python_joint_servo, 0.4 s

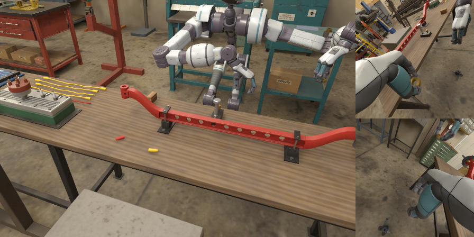R joints 108 21 -78 117 71 -66 12, 545 203 827, -1 0 -100, 14 99 0, 56, tips 22 20 153, 29 96 154, 6 97 154. L joints 25 77 38 104 99 -85 -25, 583 591 987, 0 1 -100, -82 58 0, 31, tips 20 -28 153, 29 -79 154, 5 -80 154. Torso joints 287. Base. Camera 1977 324 1578, -76 -30 -58, -36 93 -1
right.servo_j([1.884, 0.363, -1.353, 2.040, 1.231, -1.153, 0.209])
right.gripper.move(0.056)
right.move_thumb(0.022, 0.020, 0.153)
right.move_index(0.029, 0.096, 0.154)
right.move_middle(0.006, 0.097, 0.154)
left.servo_j([0.432, 1.346, 0.660, 1.813, 1.733, -1.486, -0.439])
left.gripper.move(0.031)
left.move_thumb(0.020, -0.028, 0.153)
left.move_index(0.029, -0.079, 0.154)
left.move_middle(0.005, -0.080, 0.154)
torso.move(0.287)
base.move(0.000, 0.000, 0.000)

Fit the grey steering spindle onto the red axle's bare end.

right.servo_j([1.869, 0.351, -1.307, 2.057, 1.207, -1.208, 0.211])
left.servo_j([0.478, 1.316, 0.679, 1.832, 1.716, -1.521, -0.431])
left.gripper.move(0.015)
left.move_thumb(0.022, -0.065, 0.142)
left.move_index(0.029, -0.057, 0.147)
left.move_middle(0.006, -0.066, 0.149)
torso.move(0.246)
